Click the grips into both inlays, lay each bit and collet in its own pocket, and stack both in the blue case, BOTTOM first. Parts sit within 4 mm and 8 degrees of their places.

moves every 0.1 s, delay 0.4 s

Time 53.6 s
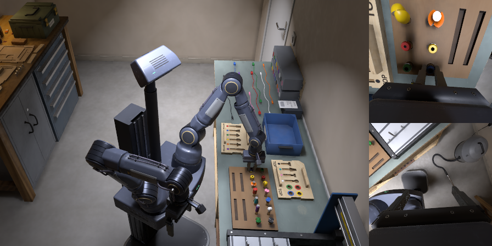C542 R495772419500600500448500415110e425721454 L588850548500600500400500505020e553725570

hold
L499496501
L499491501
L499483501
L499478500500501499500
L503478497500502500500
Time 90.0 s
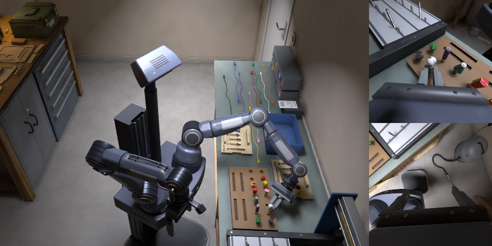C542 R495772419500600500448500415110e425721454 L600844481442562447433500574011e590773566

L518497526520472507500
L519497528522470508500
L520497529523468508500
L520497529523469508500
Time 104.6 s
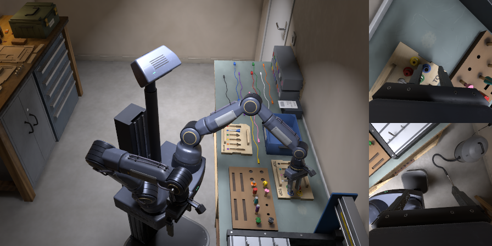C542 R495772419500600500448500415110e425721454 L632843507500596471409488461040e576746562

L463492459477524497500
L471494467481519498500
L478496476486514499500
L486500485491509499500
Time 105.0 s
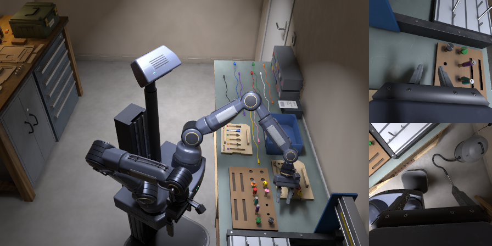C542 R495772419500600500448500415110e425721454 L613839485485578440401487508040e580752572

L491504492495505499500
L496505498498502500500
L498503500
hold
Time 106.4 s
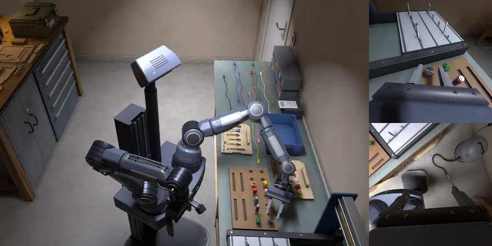C542 R495772419500600500448500415110e425721454 L599840468464557426410500543040e588770574

hold
hold
hold
L499499500
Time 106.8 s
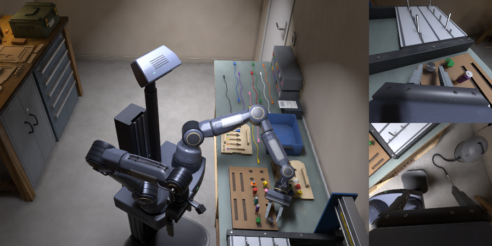C542 R495772419500600500448500415110e425721454 L599846468464557426410500543040e589775573

hold
L499499500500500500495
hold
hold
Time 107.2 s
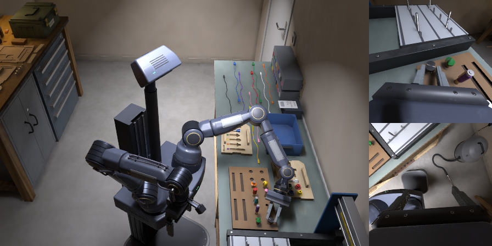C542 R495772419500600500448500415110e425721454 L599847468465557426410500543027e590775573

L499495501
L499491501
L499486501
L500482501500499501500
L502484505502497502500
L505490511504495502500
L509494522508490504500
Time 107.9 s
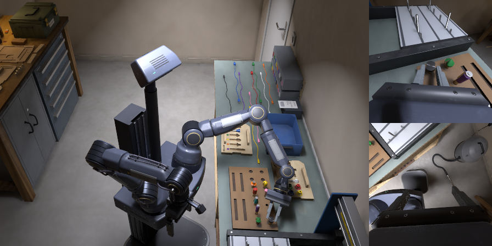C542 R495772419500600500448500415110e425721454 L599845468465558426410500543027e589774573

L514496534512483507500
L520497545516477510500
L524497553519474512500
L527496558522471513500
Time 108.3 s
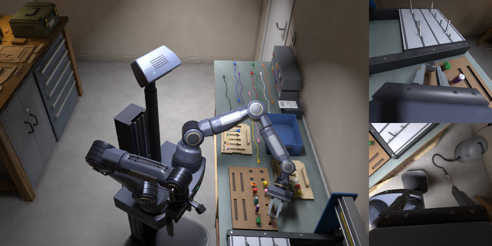C542 R495772419500600500448500415110e425721454 L600839470467559427408497539027e587768575

L527495561523470513500
L527495560523470513500
L528496561524469513500
L529496561524469513500
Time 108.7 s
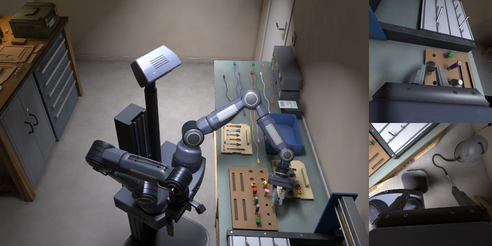C542 R495772419500600500448500415110e425721454 L609838489480571433403478505027e579754580

L528496560523469513500
L528496562523469514500
L528497562523469514500
L526499557522471512500
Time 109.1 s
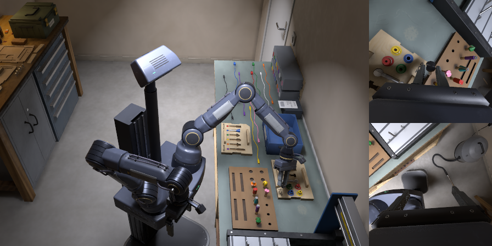C542 R495772419500600500448500415110e425721454 L621836516491589455419467452027e571741577

L523501552521474511500
L518507540516480509500
L513513529511486507500
L507515518507491504500
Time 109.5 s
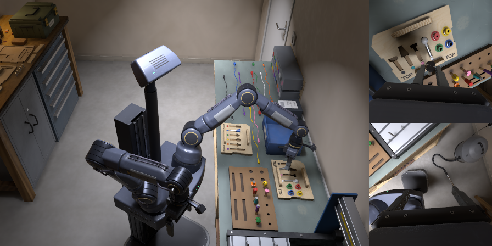C542 R495772419500600500448500415110e425721454 L633835542486597481458477412027e573743571

L503513509504496501500
L500509503
L499506501500500500500
L499502500
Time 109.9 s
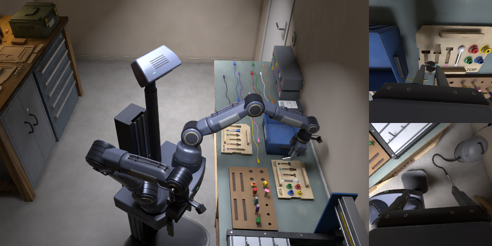C542 R495772419500600500448500415110e425721454 L642838561475597499490497401027e582755567

hold
hold
hold
hold
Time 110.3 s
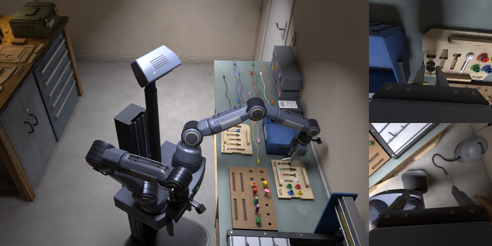C542 R495772419500600500448500415110e425721454 L642842563474596502494500400027e584759567

L496504500
L494509500500500499500
L494511500
L497511500
L499509500
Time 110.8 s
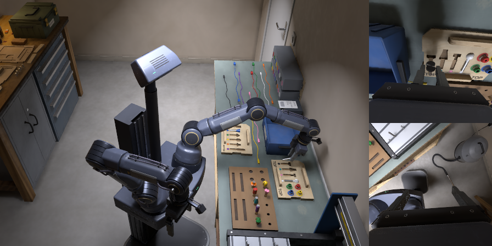C542 R495772419500600500448500415110e425721454 L643843563474597502494500400027e584759567

L500507500
L500505500
L501506500
L501507500501501500500
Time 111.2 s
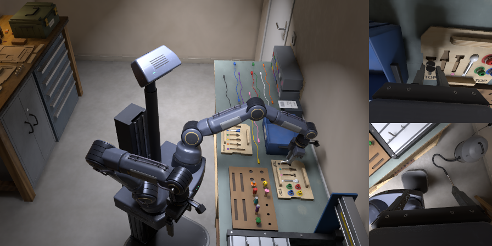C542 R495772419500600500448500415110e425721454 L641848563475597502494500400027e584759567

L501506500
L502503500
L503501501
L502501500
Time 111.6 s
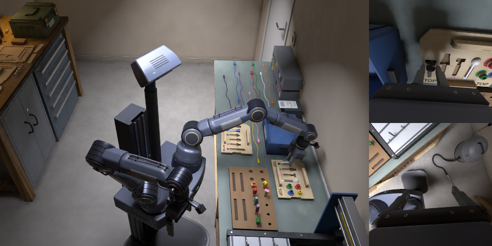C542 R495772419500600500448500415110e425721454 L642851563475597502494500400027e585761567

L501502500500500499510
L500502500500500499505
hold
hold
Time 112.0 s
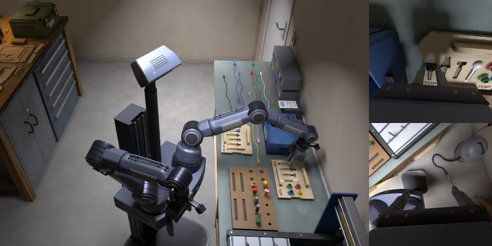C542 R495772419500600500448500415110e425721454 L643853563474597503493501400027e586764566

hold
hold
hold
hold
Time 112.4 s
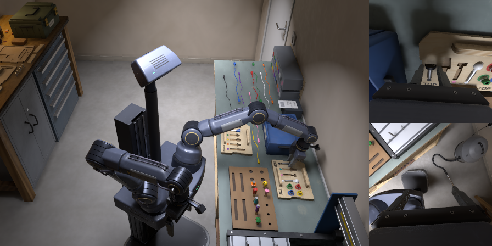C542 R495772419500600500448500415110e425721454 L643853563475597503493501400032e587764566

L499495500
L498490500499500500508
L496482497498502500500
L494477492496506500500
L490475484492511499500
L484479476488516498500
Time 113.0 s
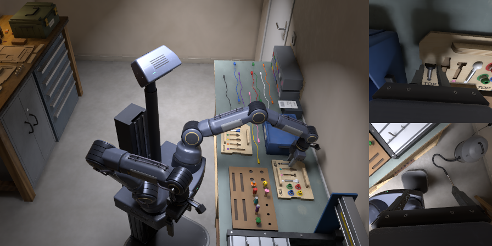C542 R495772419500600500448500415110e425721454 L643852563475597502493501400032e586764566

L479484468484523498500
L475489462481528498500
L472491457479530497500
L471492456478531497500
